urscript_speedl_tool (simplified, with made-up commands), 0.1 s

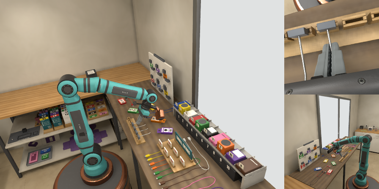R -125 908 1232, -49 86 -16, -31 0 95, 3. Camera 1759, -5 48 88, 99 11 0

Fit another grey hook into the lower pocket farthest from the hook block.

speedl(in_tool([0.047, 0.000, -0.077, 0.00, 0.00, 0.00]), a=5)
rq_move(255)
